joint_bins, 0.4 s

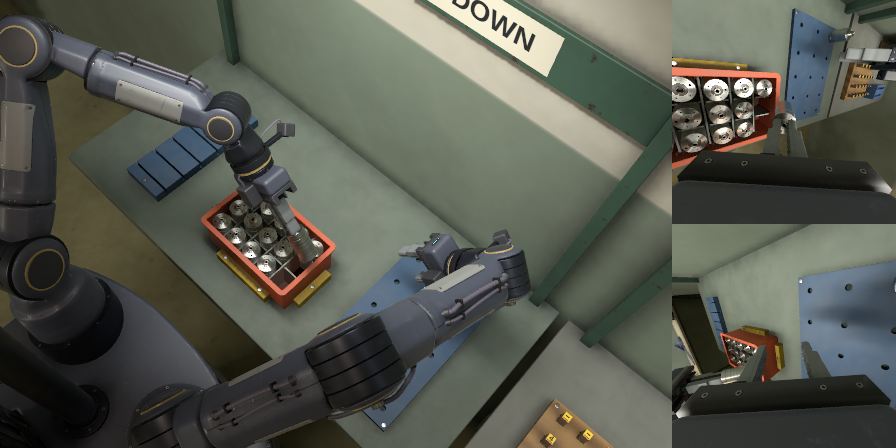R joints 15 37 -2 73 20 77 -22, 539 -249 145, 0 63 -78, 0 -78 -63, 50. L joints 16 40 57 102 -25 47 47, 425 -51 183, -1 -60 -80, -1 -80 60, 9. Torso joints 511. Base. Camera 79 -458 1138, 37 32 -87, 69 -72 3

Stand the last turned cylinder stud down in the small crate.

110 144 106 93 85 128 144 115 71 132 99 100 100 177 169 1 128 128 128 128
